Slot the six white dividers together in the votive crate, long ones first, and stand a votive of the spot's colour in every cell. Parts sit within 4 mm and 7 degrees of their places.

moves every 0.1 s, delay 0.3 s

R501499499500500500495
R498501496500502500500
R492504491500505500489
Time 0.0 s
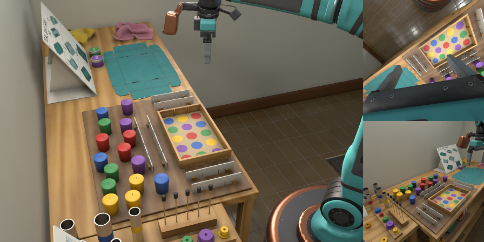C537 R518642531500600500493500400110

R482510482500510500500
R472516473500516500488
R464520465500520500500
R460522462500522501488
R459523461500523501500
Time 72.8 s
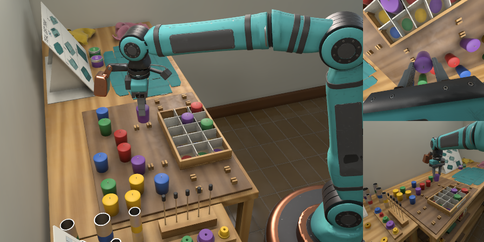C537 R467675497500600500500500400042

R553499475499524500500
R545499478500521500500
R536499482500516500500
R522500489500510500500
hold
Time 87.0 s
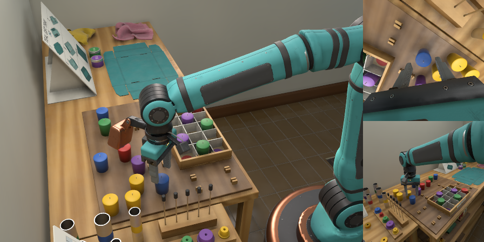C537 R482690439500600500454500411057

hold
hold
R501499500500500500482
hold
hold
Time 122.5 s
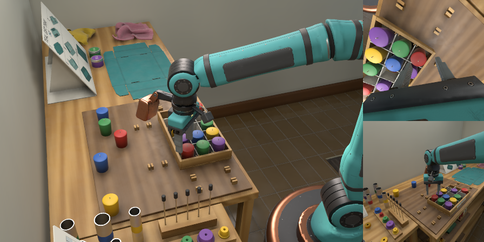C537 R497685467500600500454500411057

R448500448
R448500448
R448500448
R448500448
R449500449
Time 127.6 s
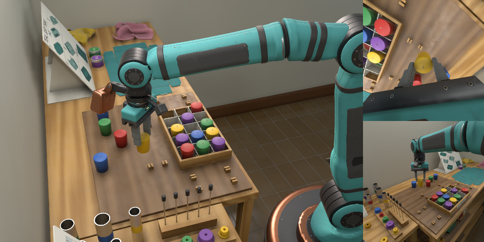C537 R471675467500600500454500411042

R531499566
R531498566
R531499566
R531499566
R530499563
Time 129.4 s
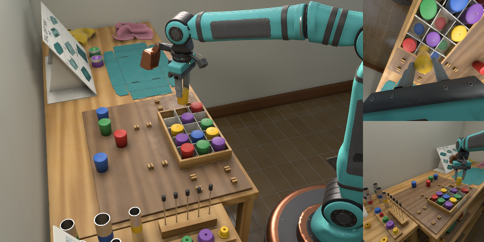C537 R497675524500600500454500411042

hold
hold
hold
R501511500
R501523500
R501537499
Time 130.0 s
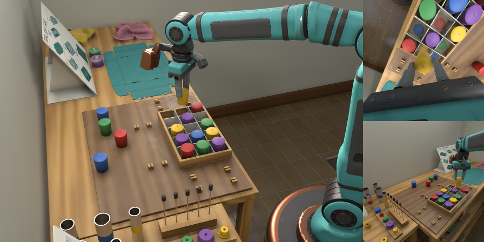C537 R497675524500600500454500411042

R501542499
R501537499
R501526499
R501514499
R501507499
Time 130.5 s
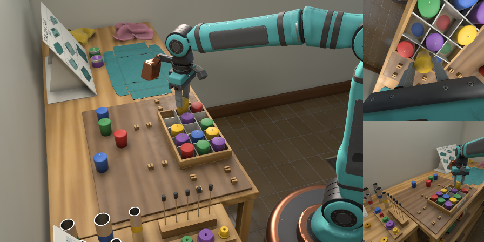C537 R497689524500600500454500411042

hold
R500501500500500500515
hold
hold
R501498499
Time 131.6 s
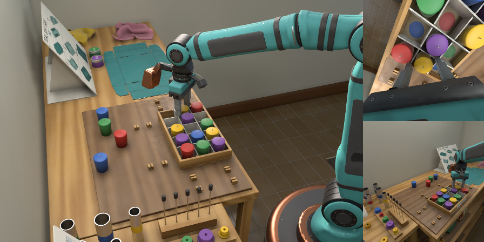C537 R497693524500600500454500411057

R476471499
R457480499
R441489499
R432497499
R428499499
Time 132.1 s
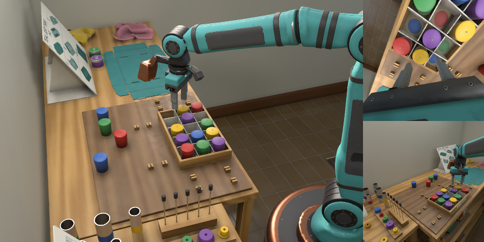C537 R491684523500600500454500411057

R428500499
R428500498500500501500
R428500498
R428500498
R428500498
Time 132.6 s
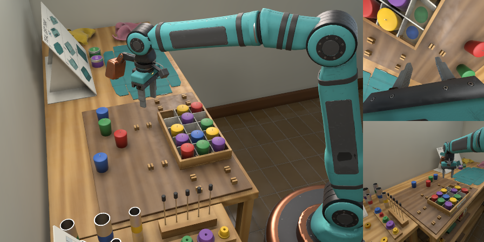C537 R464684523501600500454500411057

R431500498
R442500499
R457499498
R476499499
hold
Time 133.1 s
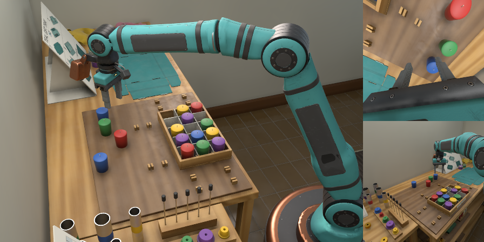C537 R434684523501600500454500411057

hold
hold
hold
R501507499
R501516499
R501524498
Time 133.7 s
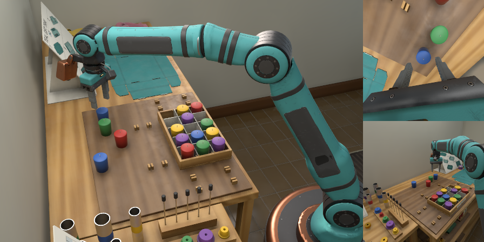C537 R426684523500600500454500411057

R501525499
R501519499
R501512499
R501505499
hold
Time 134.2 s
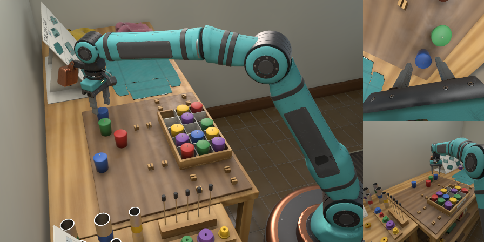C537 R426692523500600500454500411057

hold
R501499499500500500482
hold
hold
hold
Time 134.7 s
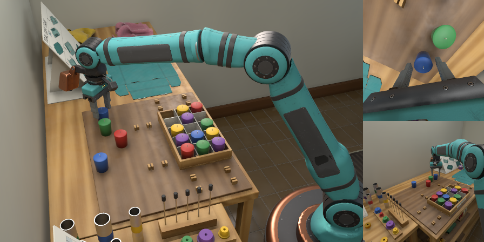C537 R426695523500600500454500411057

R501497499
R501490499
R501480499
R503463499
R508451499
R523450499
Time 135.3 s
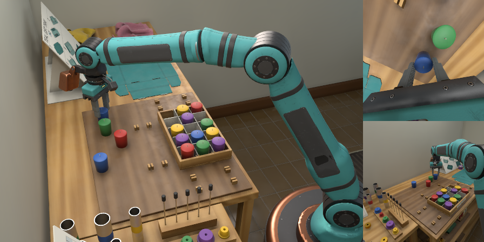C537 R426694523500600500454500411042

R539459498
R554473497
R563486496
R567495495
R568498495
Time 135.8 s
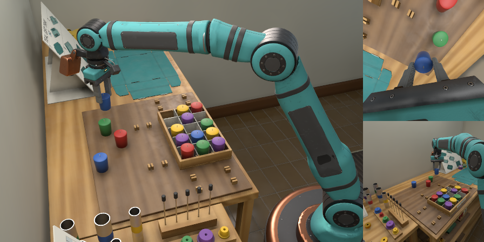C537 R431678522500600500454500411042

R568499495
R568499496
R568499496
R565499496
R554499496
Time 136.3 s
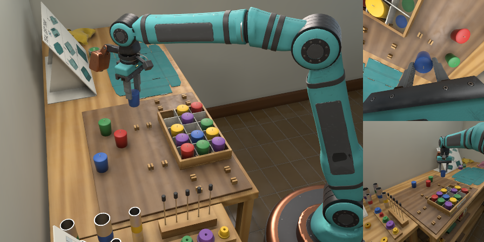C537 R461675521500600500454500411042

R540499497
R522499498
hold
hold
hold
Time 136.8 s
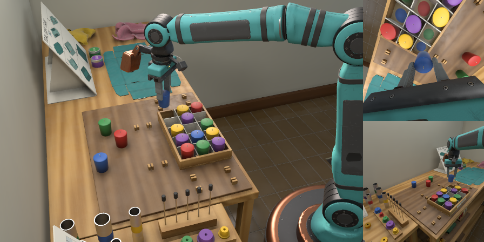C537 R483675520500600500454500411042

hold
R501510499
R502523499
R501537499
R501542499
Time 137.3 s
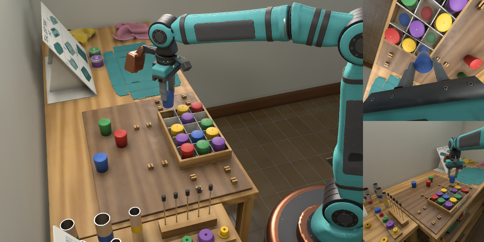C537 R485675520500600500454500411042

R501536500
R501526500
R501514500
R501507499
R501503499
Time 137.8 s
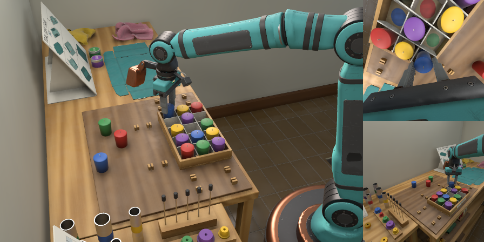C537 R485691520500600500454500411042

R501501499500500500515
hold
hold
hold
hold
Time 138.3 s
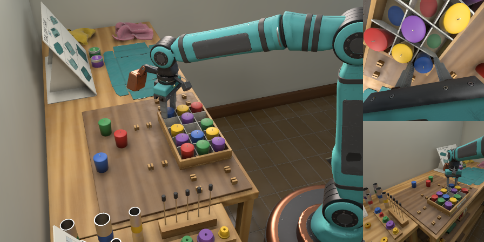C537 R485693520500600500454500411057

hold
R501489499
R499480499
R492472497
R481472494
R463479489
R447488485
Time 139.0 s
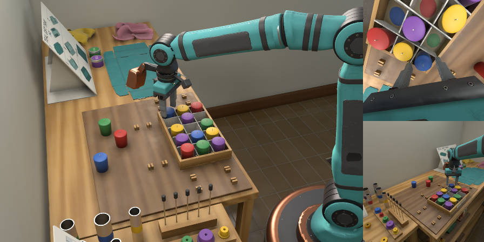C537 R485690520500600500454500411057

R437496483
R433499482
R433500482
R433500482
R433500482500500501500
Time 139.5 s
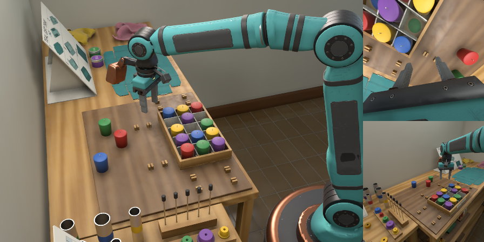C537 R466684515501600500454500411057

R436500483
R448500486
R462499489
R479499493
R491498497
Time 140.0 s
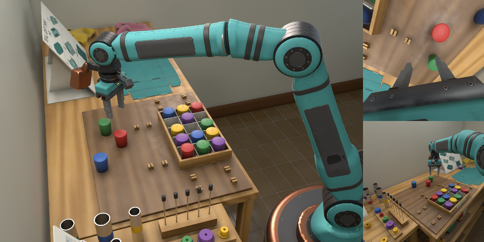C537 R438684508500600500454500411057

hold
hold
hold
R501508499
R501516499
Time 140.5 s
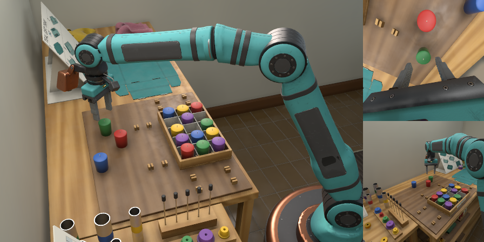C537 R431684506500600500454500411057

R501524499
R501525499
R501520499
R501512499
R501506500
hold
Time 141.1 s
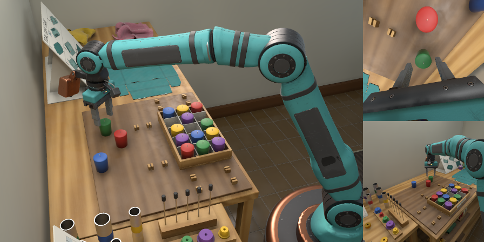C537 R431691506500600500454500411057

hold
R500498499500500500482
hold
hold
hold
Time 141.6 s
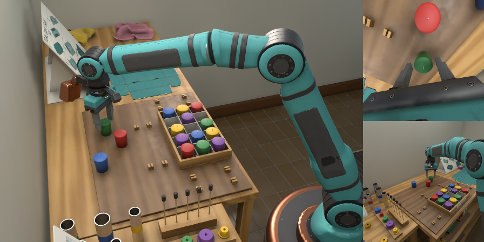C537 R431695506500600500454500411057

R501497500
R501491500
R502481500
R504464499
R509452499
R522450500
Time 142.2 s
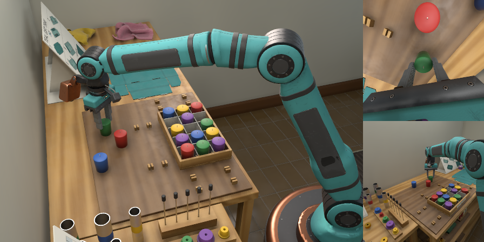C537 R430694506500600500454500411042

R537458501
R552473501
R562486501
R566495501
R567498501
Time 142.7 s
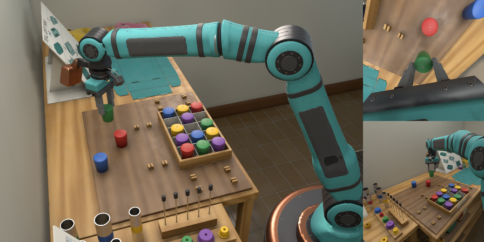C537 R436678506500600500454500411042

R567499501
R568499501
R567499502
R564499501
R553499501
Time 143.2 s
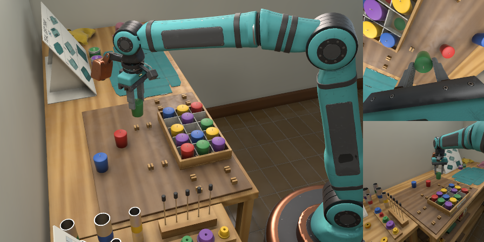C537 R462675506500600500454500411042

R539499501
R522499500
hold
hold
hold
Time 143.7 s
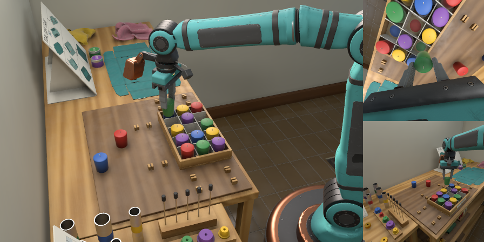C537 R488675507500600500454500411042

R501510500
R501523500
R501537500
R501542499
R502536499
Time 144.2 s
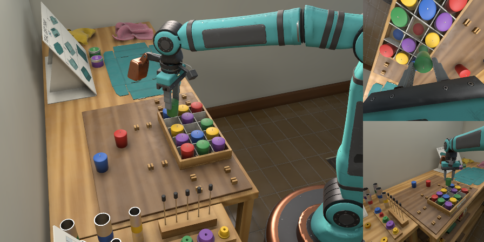C537 R489677507500600500454500411042

R501526499
R501515500
R501508500
hold
R501501499500500500515
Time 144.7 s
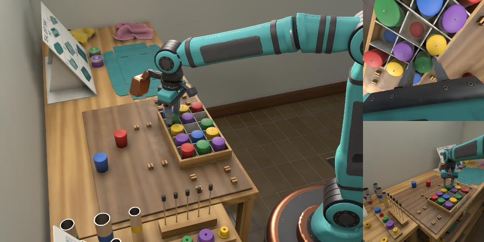C537 R489691507500600500454500411042

hold
hold
hold
hold
hold
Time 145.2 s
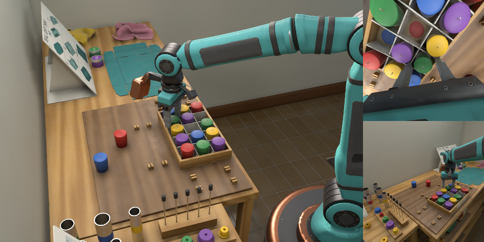C537 R489693507500600500454500411057

R501489500
R499480499
R491472496
R479472491
R462480484
R447489478
R438496474
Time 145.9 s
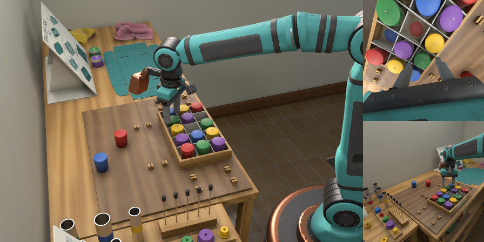C537 R486686506500600500454500411057

R434500473
R435500473
R438500474
R448500478
R462500483
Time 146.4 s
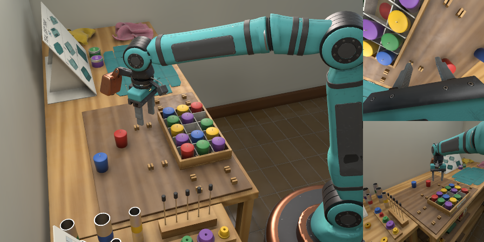C537 R465684498501600500454500411057

R479499490
R491499496
hold
hold
hold
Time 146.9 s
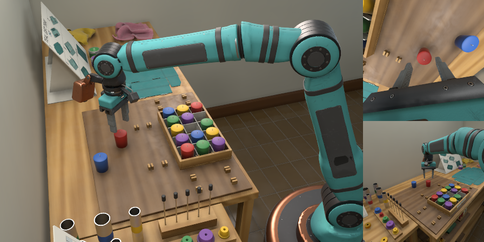C537 R446684490501600500454500411057

hold
R501507499
R502516499
R502523499
R501524499
R501519500
R501513500
